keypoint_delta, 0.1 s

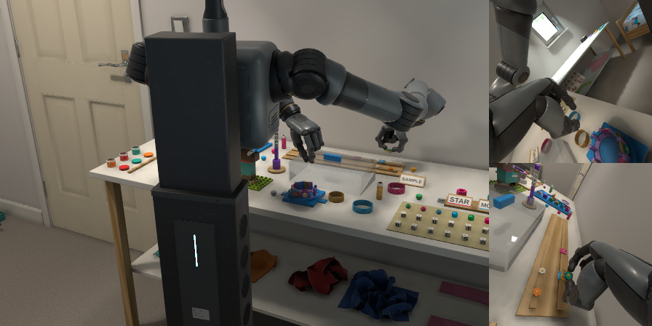R 478 662 1696, -12 99 -2, -67 -7 74, 6, tips 17 29 108, 25 60 109, 6 44 68, -13 40 60. L 174 581 1454, 24 95 -21, -51 31 81, 9, tips 17 -29 123, 25 -64 125, 6 -44 74, -13 -40 66. Base. Camera 725, -1 38 93, 100 3 0

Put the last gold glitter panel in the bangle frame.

R491476499462494499474493492t501503499i500496498m500500497r500501498 L502476509514498509525493507t500500500i500500500m500500501r500500500 B500500500
